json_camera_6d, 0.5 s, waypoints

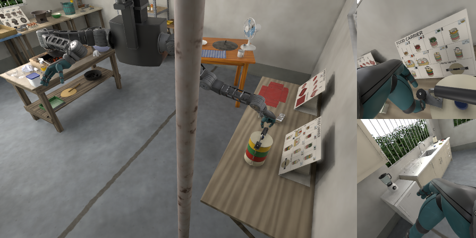R -658 -193 1088, -3 97 -26, -98 1 18, 96, tips 15 -12 123, 21 106 124, 4 106 125, -13 107 122. L 590 48 1397, 1 75 66, -99 8 -7, 21, tips 15 -22 124, 15 -73 125, 7 -43 74, -10 -40 66. Base. Camera 1219, -1 -75 -66
{"right": {"position": [-0.658, -0.193, 1.088], "rotation": [-0.179, -0.257, -0.950, -0.983, 0.013, 0.181], "gripper": 0.096, "thumb": [0.015, -0.012, 0.123], "index": [0.021, 0.106, 0.124], "middle": [0.004, 0.106, 0.125], "ring": [-0.013, 0.107, 0.122]}, "left": {"position": [0.590, 0.048, 1.397], "rotation": [0.106, 0.651, -0.752, -0.994, 0.079, -0.072], "gripper": 0.021, "thumb": [0.015, -0.022, 0.124], "index": [0.015, -0.073, 0.125], "middle": [0.007, -0.043, 0.074], "ring": [-0.010, -0.040, 0.066]}, "base": [0.000, 0.000, 0.000]}

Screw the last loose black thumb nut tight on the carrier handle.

{"right": {"position": [-0.658, -0.193, 1.088], "rotation": [-0.179, -0.257, -0.950, -0.983, 0.013, 0.181], "gripper": 0.096, "thumb": [0.015, -0.012, 0.123], "index": [0.021, 0.106, 0.124], "middle": [0.004, 0.106, 0.125], "ring": [-0.013, 0.107, 0.122]}, "left": {"position": [0.590, 0.046, 1.395], "rotation": [0.280, 0.632, -0.722, -0.960, 0.191, -0.205], "gripper": 0.021, "thumb": [0.015, -0.022, 0.124], "index": [0.015, -0.073, 0.125], "middle": [0.007, -0.043, 0.075], "ring": [-0.010, -0.041, 0.066]}, "base": [0.000, 0.000, 0.000]}
